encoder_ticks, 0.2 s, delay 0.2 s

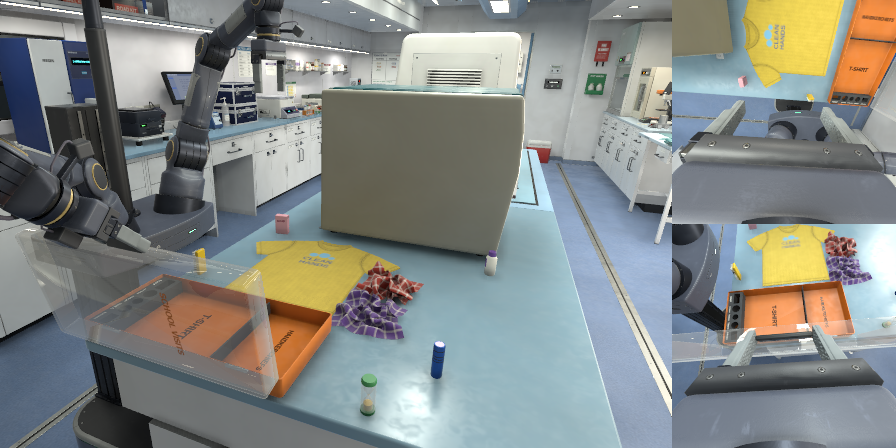R joints 59 49 61 45 -16 109 -103, 480 -443 308, 0 73 -68, 100 0 0, 80. L joints -28 17 0 58 -19 114 21, 414 165 531, 0 0 -100, 0 -100 0, 110. Torso joints 577. Base. Camera 1052 -907 579, -35 87 -34, 92 38 2
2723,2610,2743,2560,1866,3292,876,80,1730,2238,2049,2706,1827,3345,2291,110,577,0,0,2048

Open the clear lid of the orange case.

2725,2609,2743,2564,1867,3290,876,100,1730,2237,2049,2706,1828,3345,2291,110,577,0,0,2048
